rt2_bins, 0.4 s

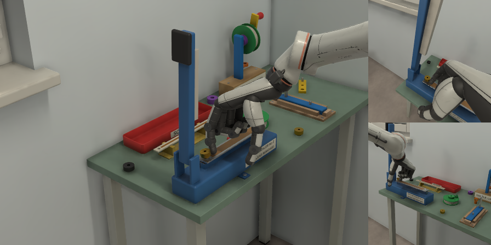R 485 -143 96, 4 34 -94, 99 -12 0, 52, tips 21 13 177, 20 112 178, 8 61 105, -14 57 94, -30 56 85. Camera 23 1018 831, 40 -79 -46, -90 -43 -4

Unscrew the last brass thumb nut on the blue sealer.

0 141 126 128 128 128 128 148 128 128 128 128 129 129 128 128 128 128 128 128 128 128 128
